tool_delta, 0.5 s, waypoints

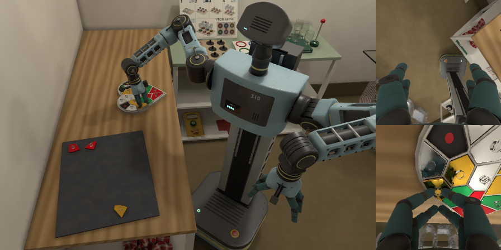R -193 950 1137, 22 97 4, -18 0 98, 10, tips 19 -13 130, 19 12 130, -19 7 129, -19 -7 129. L 274 710 427, 0 100 0, -82 0 57, 112, tips 19 66 131, 19 -66 131, -19 -66 131, -19 66 131. Base. Camera 995, 3 70 72, 100 -4 0

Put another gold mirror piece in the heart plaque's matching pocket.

R502500506500500500490t500504499i500493497m500496497r500505497 L500500500 B500500500
